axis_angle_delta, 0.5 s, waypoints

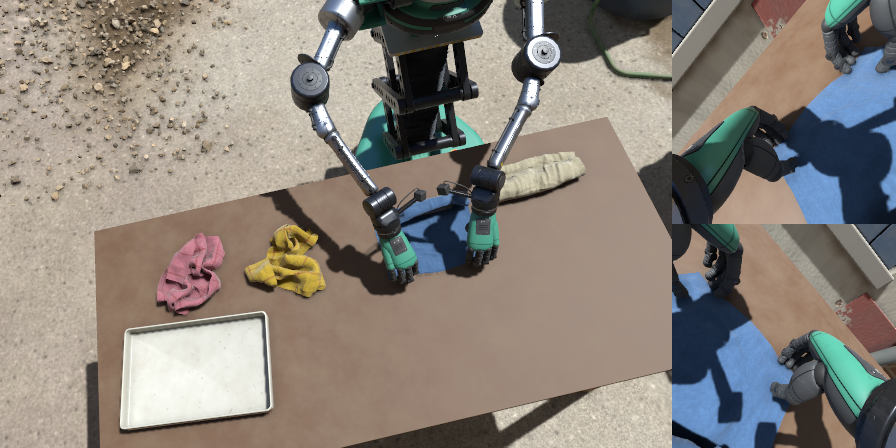R 680 -261 815, 0 0 -100, 97 25 0, 31, tips 15 23 125, 21 69 126, 4 70 125, -13 70 122, -28 72 109. L 679 -84 815, 0 0 -100, -96 27 0, 31, tips 15 -24 124, 21 -70 125, 4 -70 125, -13 -70 122, -27 -71 109. Base. Camera 1146 -445 2154, -42 3 -91, 21 97 -7

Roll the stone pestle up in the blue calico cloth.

right position: -0.4 -0.1 -0.4; rotation: -0.53 0.74 0.41 0.2; gripper: 1.2; thumb: 0.1 1.0 -0.1; index: 0.0 -1.0 -0.1; middle: 0.0 -0.9 0.0; ring: 0.0 -1.2 0.0; little: 0.0 -1.0 0.0
left position: -0.4 0.0 -0.4; rotation: 0.43 0.90 0.01 0.4; gripper: 1.5; thumb: 0.0 -0.8 0.0; index: 0.0 0.9 0.0; middle: 0.0 1.0 0.0; ring: 0.0 1.0 0.0; little: 0.0 1.0 0.0
base: 0.0 0.0 0.0
